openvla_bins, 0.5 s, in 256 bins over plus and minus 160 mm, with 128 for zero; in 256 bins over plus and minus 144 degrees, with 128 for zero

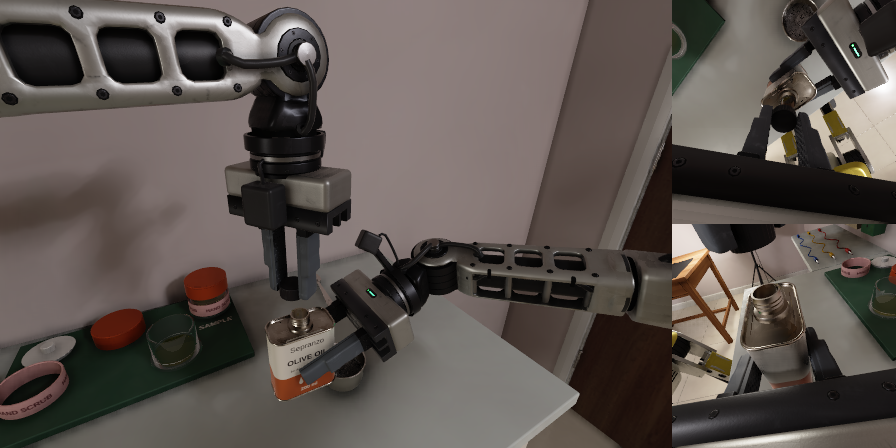R -39 156 369, -84 47 -26, -44 -34 83, 43. L -46 60 328, -1 92 38, 89 18 -42, 26. Base. Camera 426, 0 -92 -38

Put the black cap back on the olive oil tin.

128 128 128 128 128 128 78 131 129 128 128 130 129 0 128 128 128
